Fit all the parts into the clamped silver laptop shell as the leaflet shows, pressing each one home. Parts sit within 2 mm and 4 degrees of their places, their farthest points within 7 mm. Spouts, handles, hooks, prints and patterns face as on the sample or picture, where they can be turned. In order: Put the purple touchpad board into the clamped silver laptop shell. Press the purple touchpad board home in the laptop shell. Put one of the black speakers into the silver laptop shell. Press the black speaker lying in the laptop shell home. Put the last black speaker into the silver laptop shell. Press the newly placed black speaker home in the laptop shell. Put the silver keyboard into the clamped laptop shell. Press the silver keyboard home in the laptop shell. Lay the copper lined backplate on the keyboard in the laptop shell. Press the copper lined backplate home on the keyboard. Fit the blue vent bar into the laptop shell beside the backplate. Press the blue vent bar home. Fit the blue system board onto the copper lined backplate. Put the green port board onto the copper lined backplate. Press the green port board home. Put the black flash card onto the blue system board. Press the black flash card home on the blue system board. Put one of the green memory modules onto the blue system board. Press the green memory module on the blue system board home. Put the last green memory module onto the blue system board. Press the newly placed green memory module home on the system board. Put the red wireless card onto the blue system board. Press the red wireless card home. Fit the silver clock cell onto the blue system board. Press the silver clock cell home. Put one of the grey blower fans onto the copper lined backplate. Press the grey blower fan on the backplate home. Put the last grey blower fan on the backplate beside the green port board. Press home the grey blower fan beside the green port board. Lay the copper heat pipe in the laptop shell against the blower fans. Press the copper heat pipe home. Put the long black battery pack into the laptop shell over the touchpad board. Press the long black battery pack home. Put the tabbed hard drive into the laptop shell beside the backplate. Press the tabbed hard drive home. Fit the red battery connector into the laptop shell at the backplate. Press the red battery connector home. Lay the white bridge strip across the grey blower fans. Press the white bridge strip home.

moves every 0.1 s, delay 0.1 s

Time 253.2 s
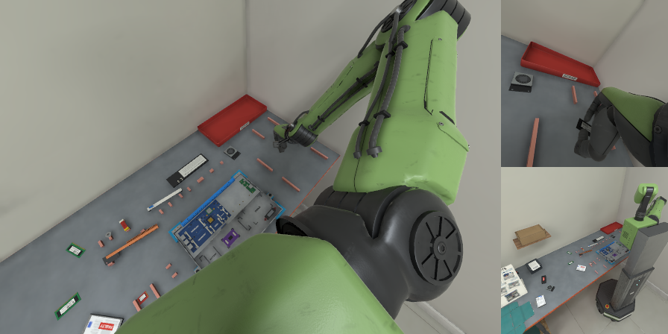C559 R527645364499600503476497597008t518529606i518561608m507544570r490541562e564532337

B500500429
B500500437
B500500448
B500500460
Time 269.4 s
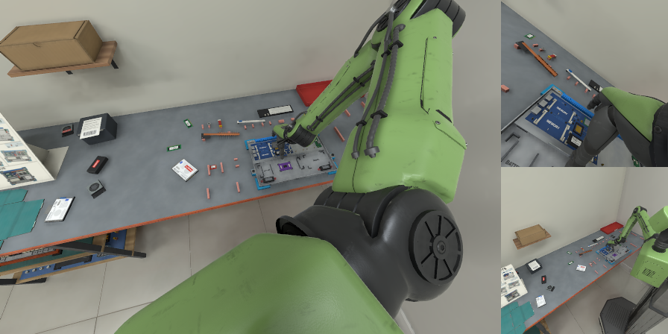C559 R527645365500600504476496597072t515487623i515606624m506543574r490540566e562532340

B554503564
R497501501 B560504571
B565505577
B567505579
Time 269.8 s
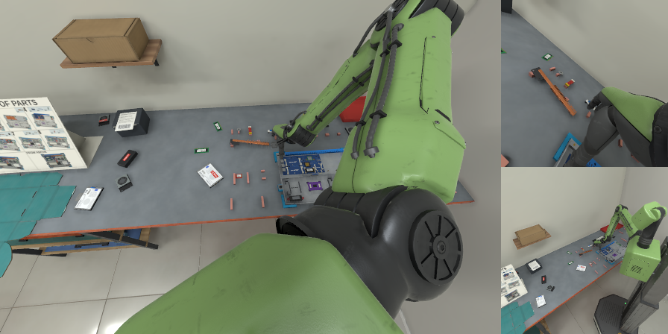C559 R526645364500600504476496597072t515487623i515606624m506543574r490540566e559532341

B567505577
B564504573
B559504568
B551503559
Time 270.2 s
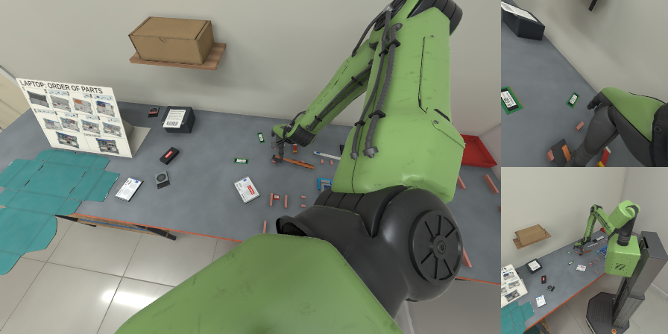C559 R526645364500600503476497597072t515488623i515606624m506543574r490540566e560532340

B541502549
R501499498 B530502534
R502498498501500500500 B518501521
R503498498
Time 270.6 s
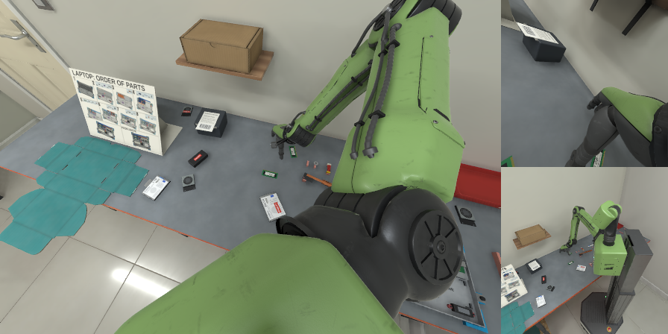C559 R527645364500600503476497597072t515488623i515606624m506543574r490540566e564532336

hold
hold
hold
hold
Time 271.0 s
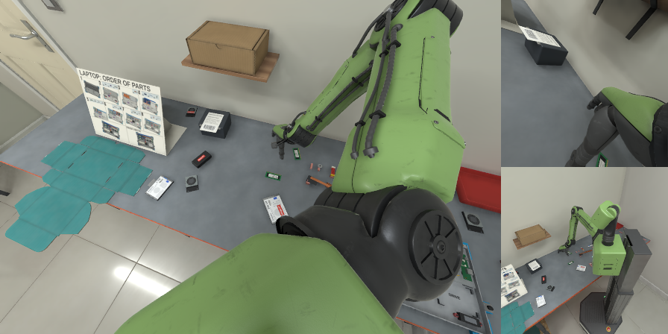C559 R527645364500600504476496597072t515488623i515606624m506543574r490540566e565532337

hold
hold
hold
R496495502499496501500t500506502i501488502
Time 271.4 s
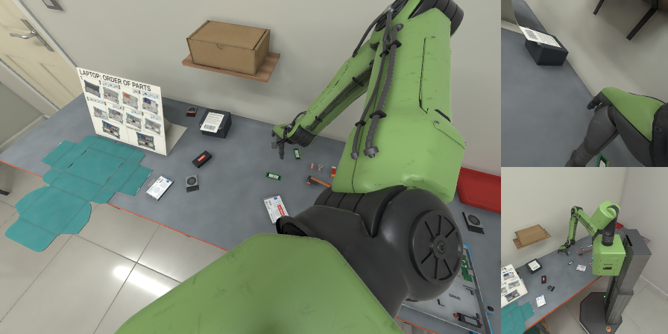C559 R527645364500600504476496597072t515488623i515606624m506543574r490540566e565532336

R491491504499492501500t500512501i501483499
R488487506498488501500i500484497
R488487505498485501500t500511499i500488487
R491488506497483501500t500509495i501488484
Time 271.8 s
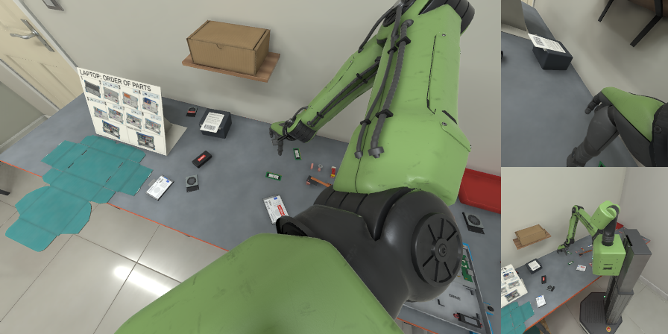C559 R523641366499600502464498593051t515499624i515587622m506543574r490540566e569529334

R494490505498483500500t500511489i501490487
R498493504498483500500t500512484i500497494
R500496503498482500500t500510487i500497499
R503498503498482499500t500505498i501497500
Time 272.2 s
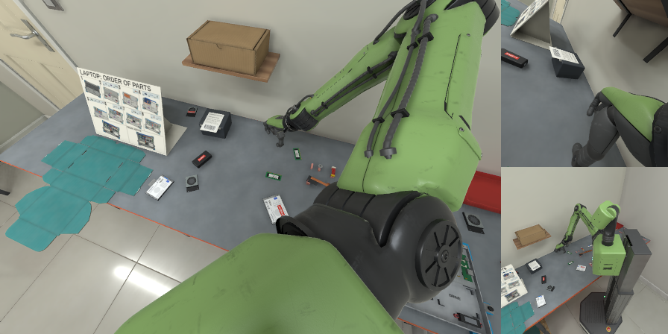C559 R521638367499600499445500584033t516512614i516576607m506543574r490540566e573529332

R506500502499482499500t500507503i502489497m500500498r500500498
R509501501499482499500t500502498i500499500m501500500r499500500
R511502501499482500500t500500496m500500501
R513503500500482500500m500500501r500500501
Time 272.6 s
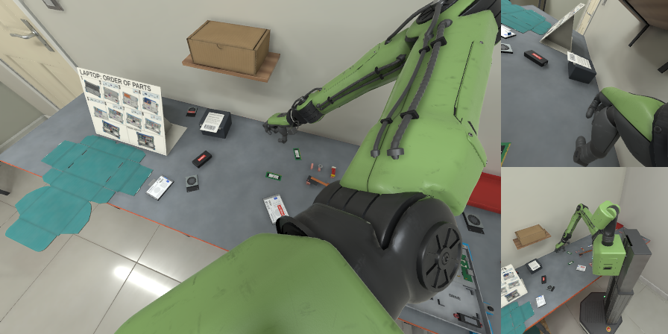C559 R524638368501600496423503564022t516520609i517570607m506543573r490540566e578531329

R514505500500483500500t501501498
R516505499500483499500
R519506498500482500500
R521506497500482500500
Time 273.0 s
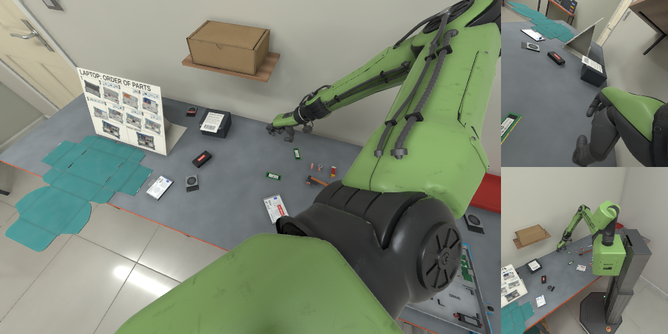C559 R530640368502600497410503543023t517520606i516574607m506543574r490540566e582534327

R522506497500483501500
R524506496501483501500
R525507495501483501500
R527506494501483502500
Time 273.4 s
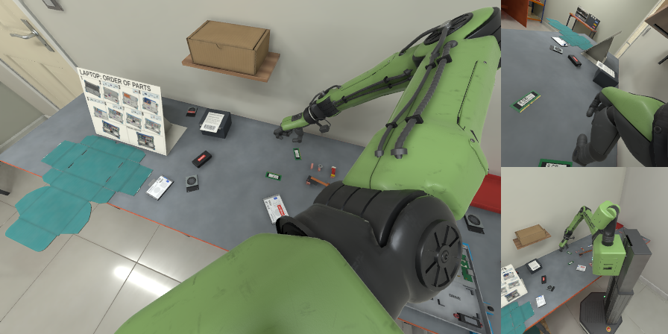C559 R538642367501600498403501523023t517521606i516574607m506543574r490540566e584537326

R527505493501484502500
R524505493501487502500
R518503494501490502500
R510502496
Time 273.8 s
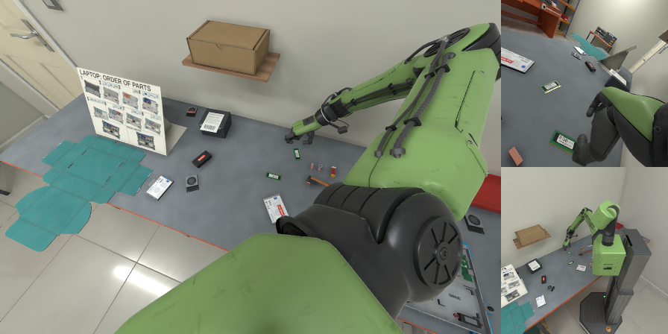C559 R550645364498600500400498499023t517521606i516574607m506543574r490540566e587542324

R503500499500498500500
hold
hold
hold
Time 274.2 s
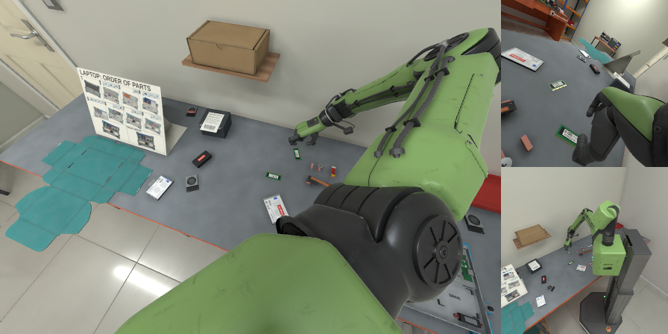C559 R552645364497600500400497496023t517521606i516574607m506543574r490540566e587542324

R500505500e500505500
R500513500e500513500
R500522500e500520500
R499525500e500523500
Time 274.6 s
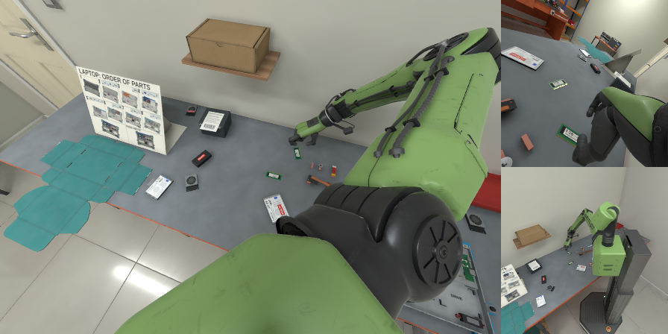C559 R552645364497600500400497496023t517521606i516574607m506543574r490540566e587543324

R499523500e500523500
R500516501e500517500
R500508501
hold
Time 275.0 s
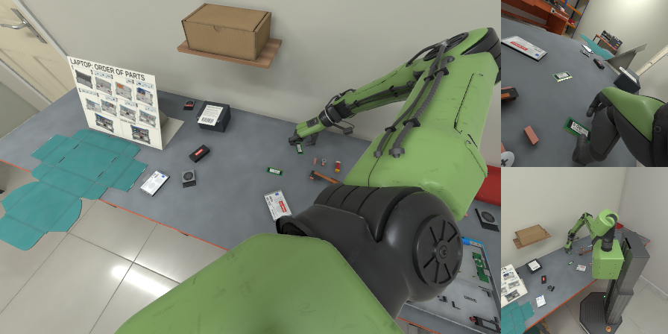C559 R552645364497600500400497496023t517521606i516574607m506543574r490540566e587542324

hold
hold
R500502499
R500507499e500507500
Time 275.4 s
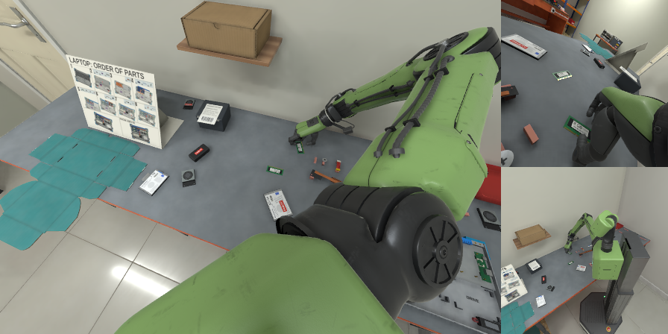C559 R551645364497600500400497496023t517521606i516574607m506543574r490540566e587542324

R500513500e500512500
R500513500e500513500
R500508501e499508500
hold
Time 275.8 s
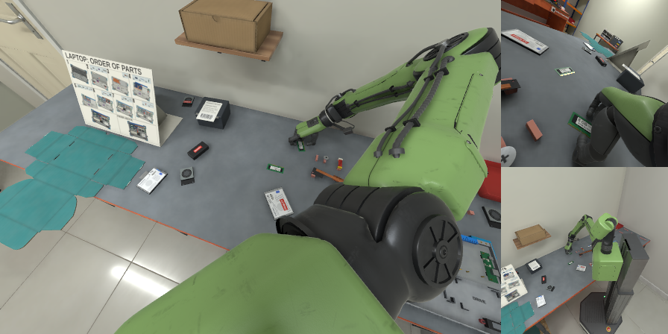C559 R552645364497600500400497496023t517521606i516574607m506543574r490540566e587542324

hold
hold
Rt500503500i501497500
Rt500505500i501495500
hold
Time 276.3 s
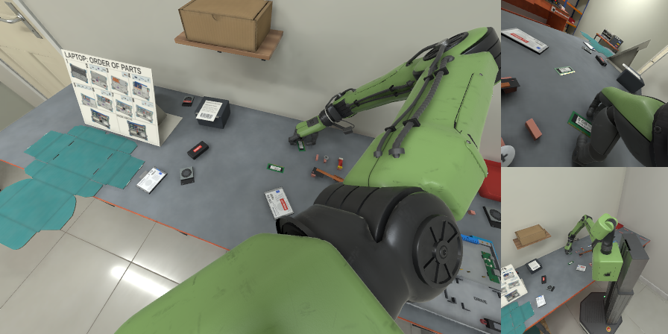C559 R552645364497600500400497496021t517522606i517572607m506543574r490540566e587542324

Ri500495500
Rt500502500i500495500
Ri500495500
Rt500502500i500495500
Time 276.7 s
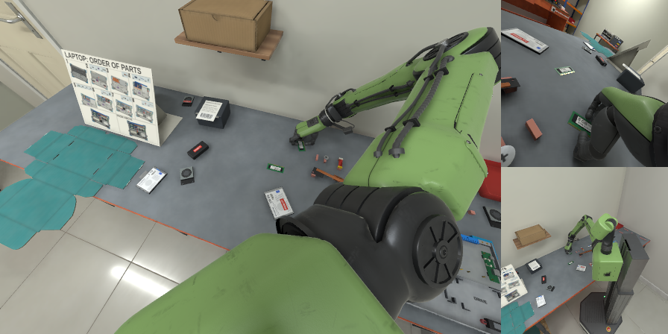C559 R552645364497600500400497496014t517526606i517566608m506543574r490540566e587542324

Rt500499500i500499500
Rt500501500i500499499m500500498r500500498
Rm500500497r500500497
Rt500502499i500497499
Rm500500497r500501498
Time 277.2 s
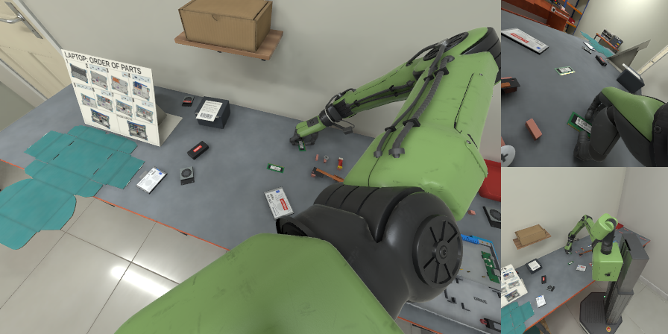C559 R552645364497600500400497496013t517526606i517565608m506543571r490540564e587542324

Rr500501498
hold
R500495499e500495500
R499488499e500487500
R499479499e500480500
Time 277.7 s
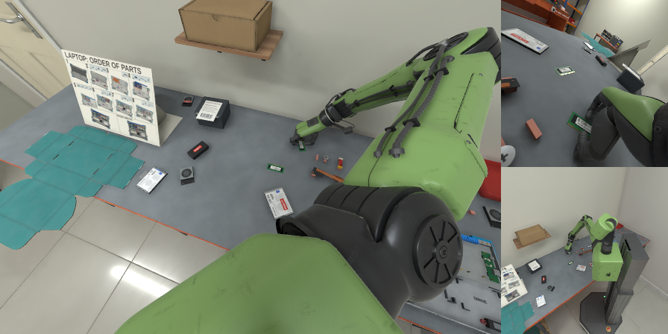C559 R552645364497600500400497496013t517526606i517565608m506543569r490541562e587541324

R500474499e500477500
R500472500e500475500
R500476500e500476500
R500484499e500482500
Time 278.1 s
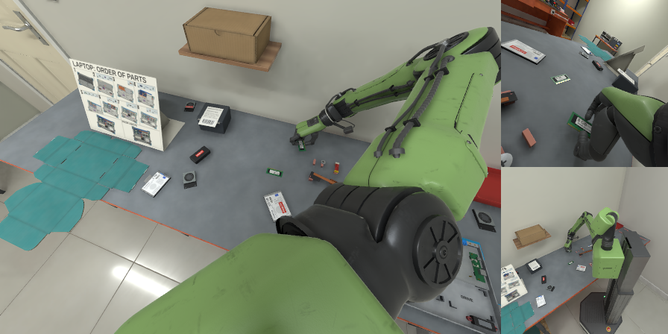C559 R551644364497600500400497496013t517526606i517565608m506543569r490541562e587542324

hold
hold
hold
hold
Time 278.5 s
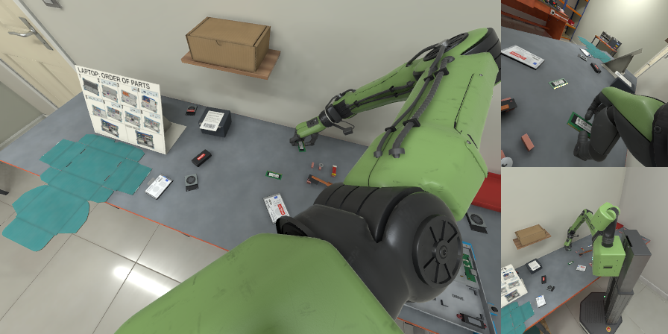C559 R551645364497600500400497496013t517526606i517565608m506543569r490541562e587542324

hold
B500500498
B498500492
B496500481
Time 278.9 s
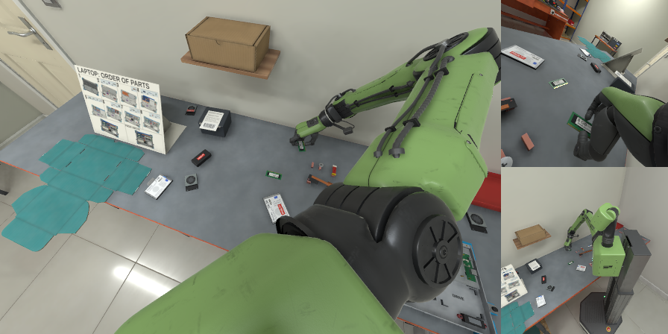C559 R552645364497600500400497496013t517526606i517565608m506543569r490541562e587542324

B494500470
R502499499 B493500460
B491500449
R501500500 B489501440
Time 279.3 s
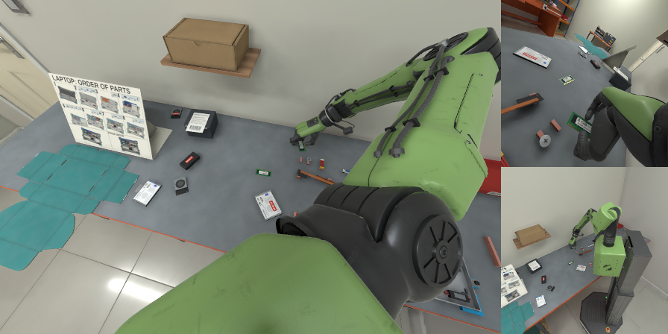C559 R552645364497600500400497496013t517526606i517565608m506543569r490541562e585542326

R501500499 B487501432
B487501427
B486501424
B486501420
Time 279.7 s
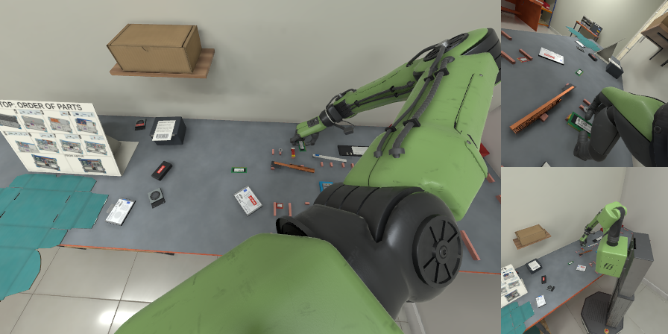C559 R552645364497600500400497496013t517526606i517565608m506543569r490541562e587542324

B486501419
B487501420
B487501422
B488501426
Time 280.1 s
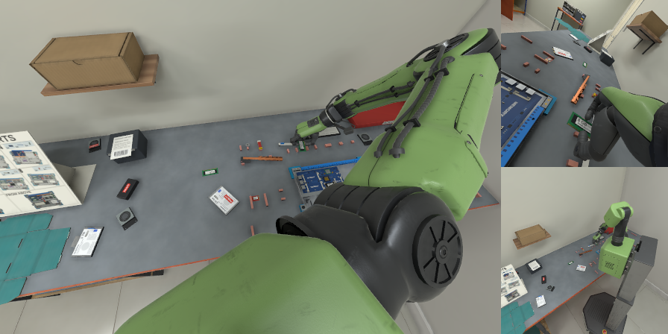C559 R552645364497600500400497496013t517526606i517565608m506543569r490541562e587542324

B489501434
B491501443
B492501452
B494501462
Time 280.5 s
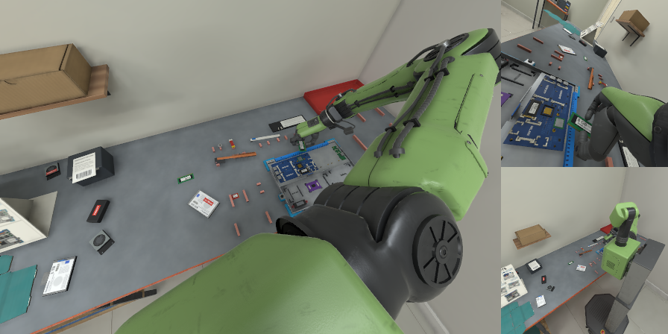C559 R552645364497600500400497496013t517526606i517565608m506543569r490541562e587542324

B496501473
R498500500 B499501486
R497500501
hold
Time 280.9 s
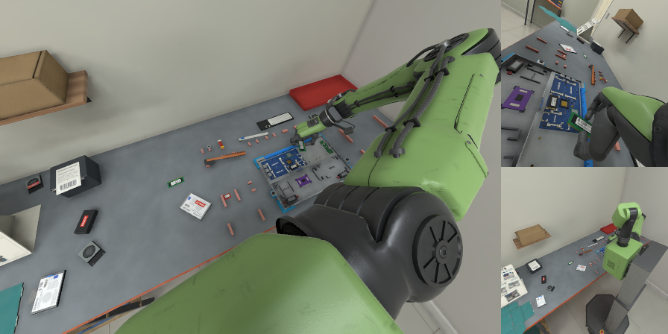C559 R551645364497600500400497496013t517526606i517565608m506543569r490541562e587542324

hold
hold
hold
hold
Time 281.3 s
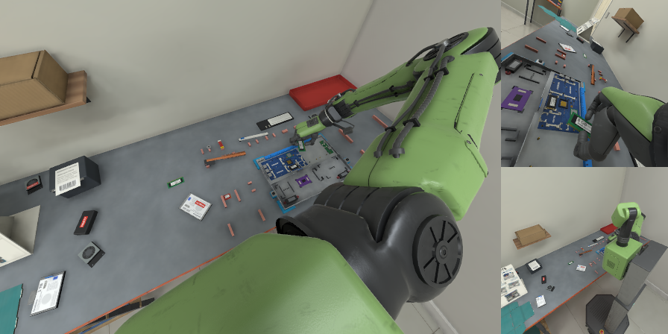C559 R551645364497600500400497496013t517526606i517565608m506543569r490541562e587542324

hold
R491499500500502500500 B500500500
R482498500499505499500
R473496500499509499500
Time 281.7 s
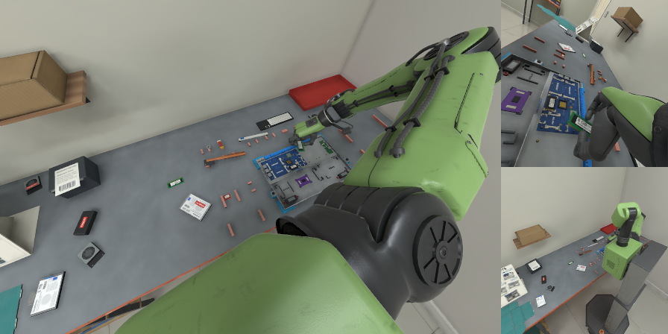C559 R549645364497600500400497498013t517526606i517565608m506543569r490541562e587542324

R468495499499511499500
R467495497500512499500
R469495496500513499500
R473496494500513499500
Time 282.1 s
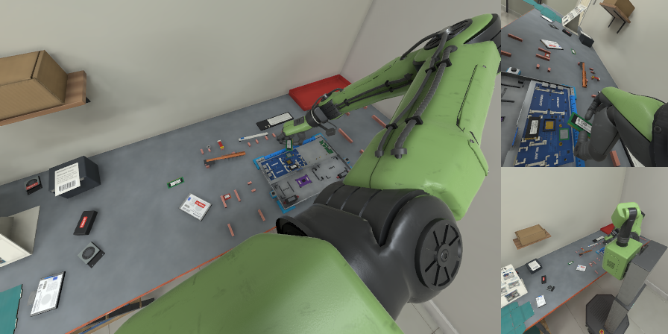C559 R537643363500600499401500513013t517526606i517565608m506543569r490541562e585538326

R475496493500513500500
R478496492500514500500
R480496492500514500500
R483496492500514501500
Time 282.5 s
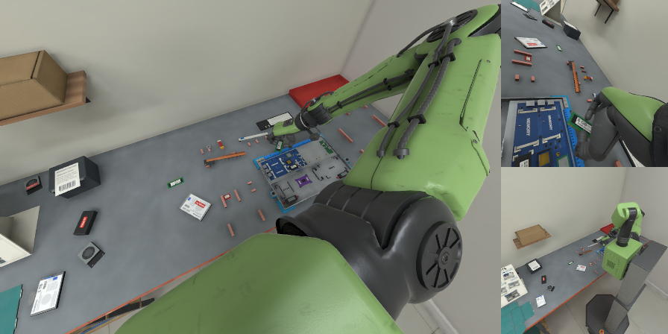C559 R526641360500600499406501535013t517526606i517565608m506543569r490541562e583535326

R485497491500514501500
R488498490500515501500
R490498490500515501500
R493498491500515501500
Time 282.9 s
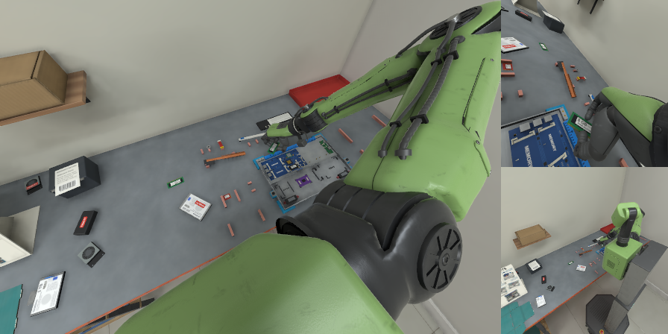C559 R521640356499600499415500553013t517526606i517565608m506543569r490541562e584535326

R495499491501515501500
R497500490501516501500
R499500490501516501500
R502500490501516501500
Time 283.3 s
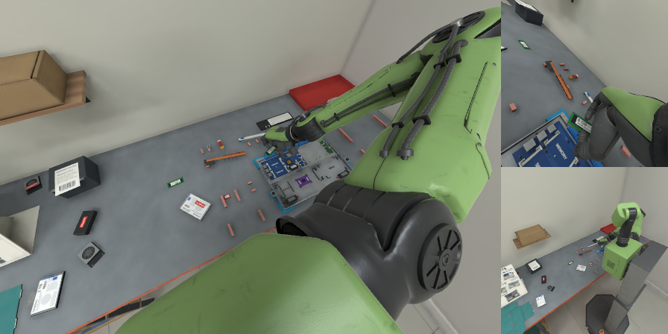C559 R520640352497600500429498571013t517526606i517565608m506543569r490541562e585536325

R505501490501516501500
R508502489501517500500
R509502489501516500500
R509502491501514500500
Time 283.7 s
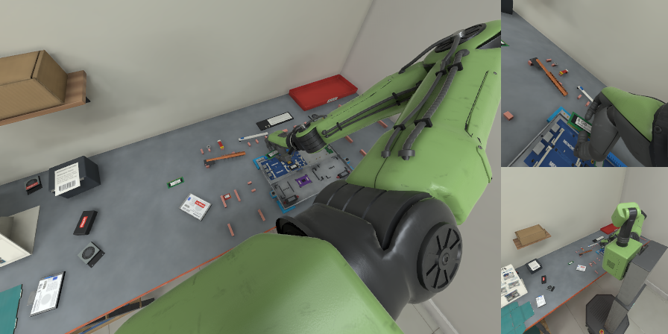C559 R522640348497600503448496585013t517526606i517565608m506543569r490541562e588540323

R508501493500511500500
R505501496
R502500499500502499500
R500500500
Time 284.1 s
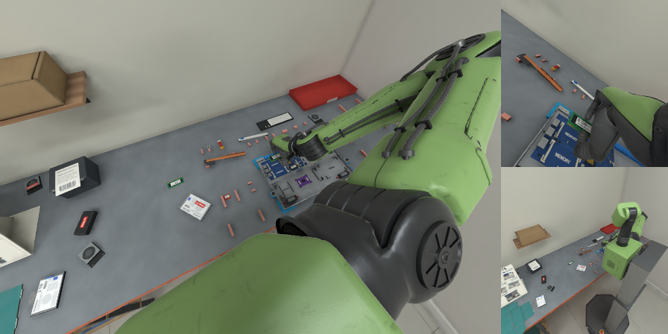C559 R525641346497600503456496590013t517526606i517565608m506543569r490541562e590542322

hold
R499501500
R500506500e502508498
R500513500e503516498
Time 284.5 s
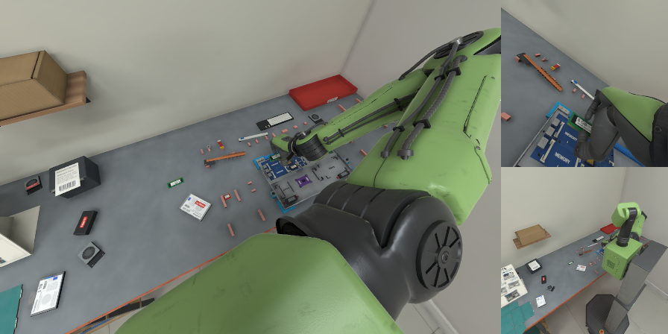C559 R525641347497600503456496590013t517526606i517565608m506543569r490541562e589541322

R500520500e502521499
R499523500500500500500e500523500
R499521500e500521500
R499513500e500514500
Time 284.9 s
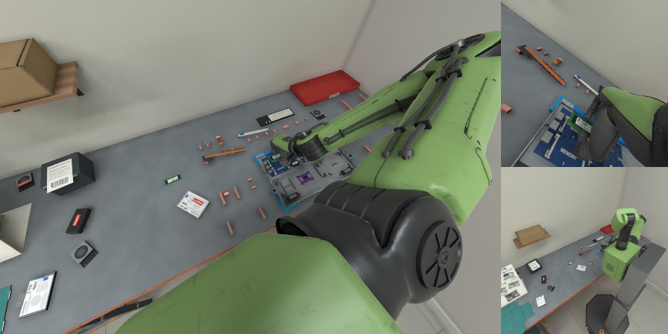C559 R525641346497600503457496590013t517526606i517565608m506543569r490541562e590542322

hold
hold
hold
hold
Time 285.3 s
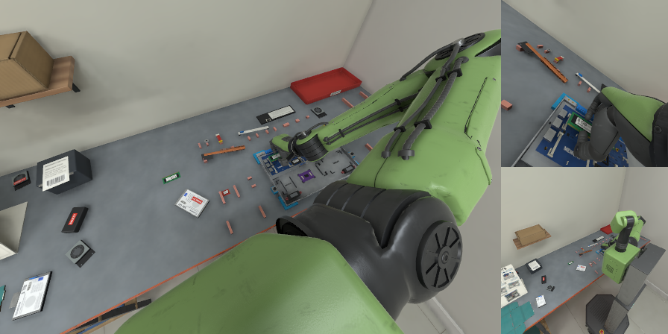C559 R525641347497600503457496590013t517526606i517565608m506543569r490541562e590542322

R500501500
R500504500e500504500
R500509500e501510499
R499511500e501512499
R499507500
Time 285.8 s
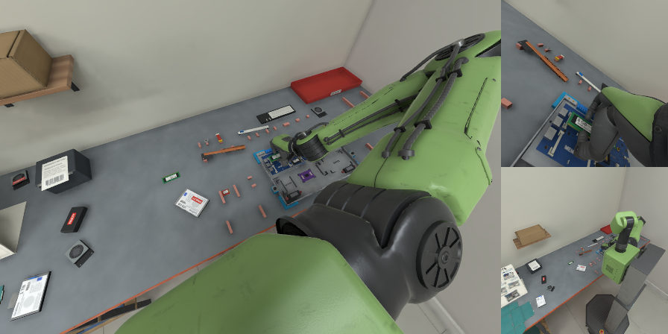C559 R525641347497600503457496590013t517526606i517565608m506543569r490541562e590542322

hold
hold
hold
Rt500501500
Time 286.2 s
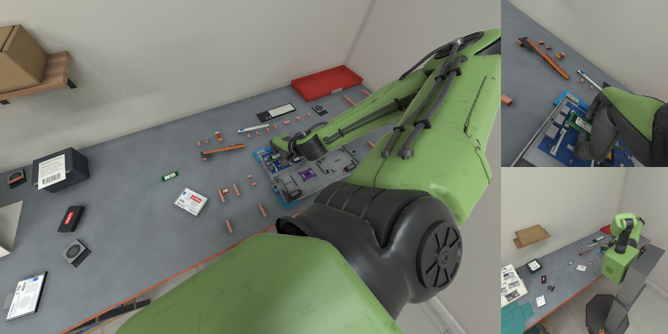C559 R525641347497600503457496590013t517526606i517565608m506543569r490541562e589541322

Ri500499500
Rt500499500i500501500
Rt500497500i500502500
Rt500496501i500504500
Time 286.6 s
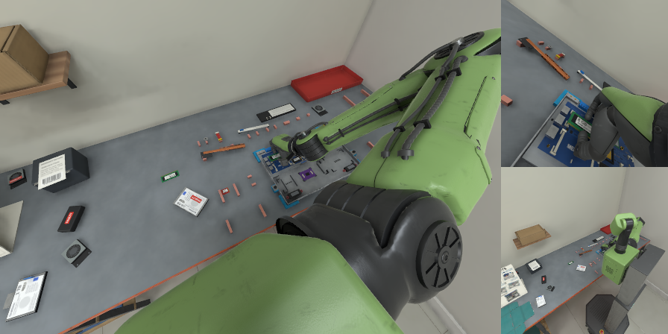C559 R525641347497600503457496590014t517526606i517566608m506543569r490541562e589541322

Rt499497500i499506500m500500502r500500502
Rm500500503r500499503
Rt500499499m500500504r500499503
Ri500501499r500499502
